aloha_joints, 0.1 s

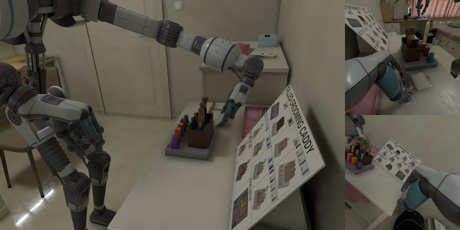R joints -18 59 26 135 47 -50 20, 491 -402 213, 22 5 -98, 95 20 22, 13, tips 21 34 153, 23 82 155, 9 55 93. L joints 82 24 -82 37 123 -84 -69, 755 169 45, -48 -7 -88, -13 99 -1, 56, tips 21 -6 153, 21 -109 155, 9 -54 93. Torso joints 518. Base. Camera 864 -794 528, -31 84 -44, 95 31 -7
[1.437, 0.410, -1.428, 0.651, 2.144, -1.468, -1.208, 0.47, 0.021, -0.006, 0.153, 0.021, -0.109, 0.155, 0.009, -0.054, 0.093, -0.322, 1.028, 0.446, 2.362, 0.827, -0.872, 0.343, 0.11, 0.021, 0.034, 0.153, 0.023, 0.082, 0.155, 0.009, 0.055, 0.093, 0.518, 0.000, 0.000, 0.000]

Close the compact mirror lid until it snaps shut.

[1.446, 0.323, -1.428, 0.472, 2.156, -1.573, -1.250, 0.47, 0.021, -0.006, 0.153, 0.021, -0.109, 0.155, 0.009, -0.054, 0.093, -0.324, 1.027, 0.447, 2.362, 0.828, -0.870, 0.341, 0.11, 0.022, 0.034, 0.153, 0.023, 0.081, 0.155, 0.009, 0.054, 0.092, 0.518, 0.000, 0.000, 0.000]
